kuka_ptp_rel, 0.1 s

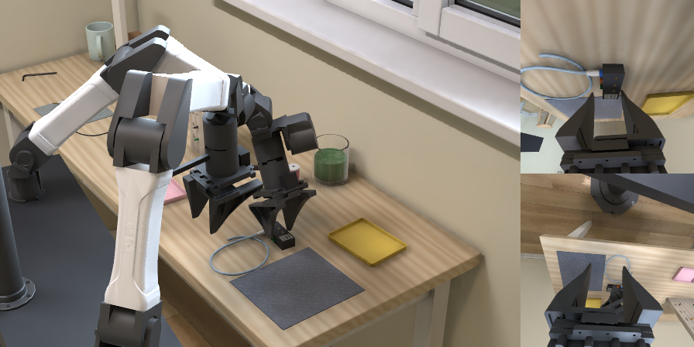R joints 43 22 90 65 89 34, 295 -43 166, 4 5 -100, -16 99 5, 54. L joints 27 51 75 39 68 -50, 489 45 32, 5 -44 -89, 99 17 -2, 46. Camera -184 -1215 1008, 39 77 -51, 89 -45 -1

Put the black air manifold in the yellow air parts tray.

R: PTP_REL {A1 -1.38, A2 0.78, A3 0.46, A4 -3.49, A5 -1.17, A6 -7.01}
L: PTP_REL {A1 -1.14, A2 -6.13, A3 5.78, A4 -2.52, A5 0.18, A6 5.80}
L: GRIP(24.5)
